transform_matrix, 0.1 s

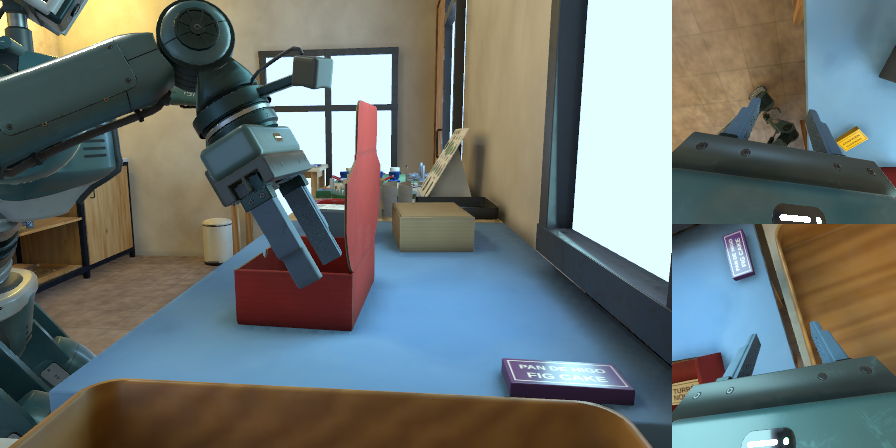R 353 -565 143, 42 -26 -87, -51 -86 0, 70. L 388 256 125, -1 1 -100, 70 -72 -2, 64. Base. Camera 230 -985 250, 32 93 -17, 95 -32 -1
right matrix: 0.745 -0.514 0.425 0.353 -0.446 -0.858 -0.256 -0.565 0.496 0.001 -0.868 0.143; gripper: 0.070
left matrix: 0.718 0.696 -0.010 0.388 0.696 -0.718 0.012 0.256 0.001 -0.015 -1.000 0.125; gripper: 0.064
base: 0.000 0.000 0.000

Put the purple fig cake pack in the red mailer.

right matrix: 0.744 -0.514 0.427 0.353 -0.446 -0.858 -0.255 -0.566 0.497 -0.001 -0.868 0.143
left matrix: 0.718 0.696 -0.010 0.388 0.696 -0.718 0.014 0.255 0.002 -0.017 -1.000 0.125
base: 0.000 0.000 0.050
